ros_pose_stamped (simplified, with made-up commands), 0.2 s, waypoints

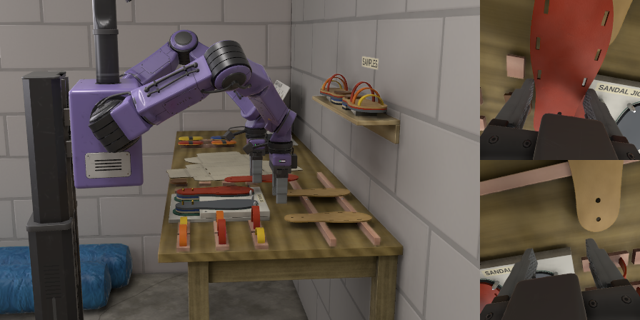R 503 -78 70, 0 1 -100, -12 -99 -1, 72. L 485 148 71, 0 0 -100, -11 -99 0, 73. Base. Camera 96 -1624 520, 18 96 -21, 98 -19 0
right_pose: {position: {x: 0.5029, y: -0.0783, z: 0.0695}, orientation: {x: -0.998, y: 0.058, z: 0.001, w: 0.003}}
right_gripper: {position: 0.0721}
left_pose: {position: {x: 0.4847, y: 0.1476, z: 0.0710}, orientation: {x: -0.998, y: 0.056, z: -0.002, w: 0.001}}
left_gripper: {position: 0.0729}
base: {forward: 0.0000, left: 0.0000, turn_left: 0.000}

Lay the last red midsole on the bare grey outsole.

right_pose: {position: {x: 0.5488, y: -0.1369, z: 0.0664}, orientation: {x: -0.998, y: 0.059, z: -0.001, w: 0.001}}
left_pose: {position: {x: 0.4306, y: 0.0980, z: 0.0719}, orientation: {x: -0.998, y: 0.056, z: 0.000, w: 0.000}}
left_gripper: {position: 0.0678}
base: {forward: 0.0001, left: 0.0000, turn_left: 0.000}
